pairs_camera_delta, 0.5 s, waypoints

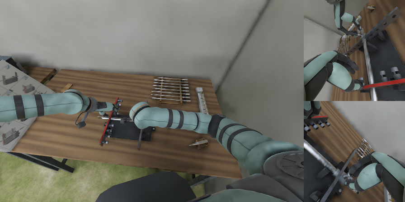R -32 87 613, -1 65 76, 12 -76 64, 16, tips 12 24 104, 18 52 105, 3 53 105. L -206 66 612, -6 47 88, -92 31 -24, 26, tips 12 -20 104, 18 -59 105, 3 -59 105. Base. Camera 649, 1 -65 -76

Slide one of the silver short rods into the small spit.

R: position x=-3 y=-6 z=+4 rotation rx=-0.2 ry=+2.2 rz=+3.0 grip=+18 thumb thumb_x=+0 thumb_y=+0 thumb_z=+0 index index_x=+6 index_y=+36 index_z=-1 middle middle_x=+0 middle_y=+1 middle_z=+1 | L: position x=-1 y=-1 z=+2 rotation rx=-0.2 ry=+0.1 rz=-0.1 grip=+1 thumb thumb_x=+0 thumb_y=-1 thumb_z=+0 middle middle_x=+0 middle_y=+0 middle_z=+0 | base forward=+0 left=+0 turn_left=+0.0
